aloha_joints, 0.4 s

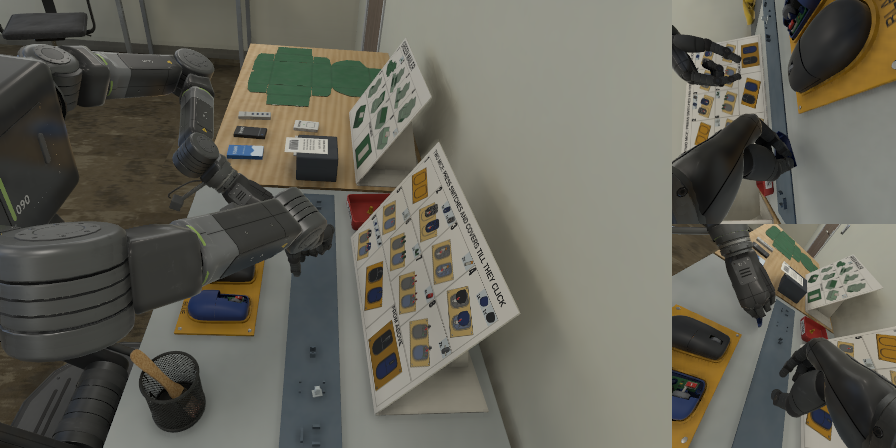R joints 111 23 -121 87 132 -35 -38, 512 -5 903, 0 1 -100, 21 98 1, 11, tips 15 28 124, 15 65 125, 6 44 75, -10 40 66, -21 39 60. L joints 70 55 -92 133 15 -69 26, 440 180 834, 48 40 -78, -62 79 3, 0, tips 14 -41 125, 17 -54 126, 7 -43 69, -10 -41 62, -21 -40 56. Torso joints 250. Base. Camera 525 -576 1493, 6 76 -65, 100 -2 7
[1.225, 0.965, -1.610, 2.318, 0.260, -1.204, 0.461, 0.00, 0.014, -0.041, 0.125, 0.017, -0.054, 0.126, 0.007, -0.043, 0.069, -0.010, -0.041, 0.062, -0.021, -0.040, 0.056, 1.946, 0.404, -2.112, 1.520, 2.303, -0.603, -0.660, 0.11, 0.015, 0.028, 0.124, 0.015, 0.065, 0.125, 0.006, 0.044, 0.075, -0.010, 0.040, 0.066, -0.021, 0.039, 0.060, 0.250, 0.000, 0.000, 0.000]

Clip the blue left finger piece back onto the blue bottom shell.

[1.171, 0.748, -1.674, 2.285, 0.026, -1.595, 0.562, 0.00, 0.016, -0.047, 0.123, 0.017, -0.049, 0.124, 0.007, -0.043, 0.068, -0.010, -0.041, 0.062, -0.021, -0.040, 0.055, 1.947, 0.405, -2.112, 1.522, 2.304, -0.603, -0.659, 0.12, 0.014, 0.028, 0.124, 0.015, 0.065, 0.126, 0.006, 0.044, 0.075, -0.010, 0.040, 0.066, -0.021, 0.039, 0.059, 0.250, 0.000, 0.000, 0.000]
